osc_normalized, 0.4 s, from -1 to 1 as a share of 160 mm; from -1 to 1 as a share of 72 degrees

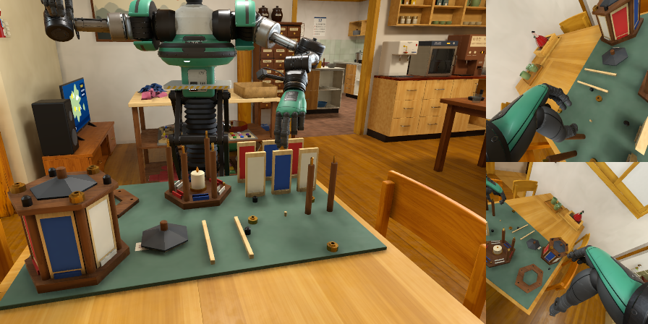R 443 -303 558, 0 1 -100, 94 35 1, 96, tips 15 -12 123, 21 106 124, 4 106 125, -13 107 122, -28 104 102. L 592 293 228, 0 1 -100, -95 32 1, 38, tips 15 -20 125, 24 -73 125, 6 -73 126, -10 -40 66, -21 -39 60. Base. Camera 1429 158 468, -94 2 -34, 3 100 0

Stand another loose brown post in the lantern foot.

[0.000, 0.000, 0.000, 0.000, 0.000, 0.000, -1.00, 0.000, 0.000, 0.000, 0.000, 0.000, 0.000, 0.000, 0.000, 0.000, 0.000, 0.000, 0.000, 0.000, 0.000, 0.000, 0.062, 0.405, -0.130, -0.008, 0.001, -0.001, 0.21, 0.000, 0.000, 0.000, 0.000, 0.000, 0.000, 0.000, 0.000, 0.000, 0.000, 0.000, 0.000, 0.000, 0.000, 0.000, 0.000, 0.000, 0.000]
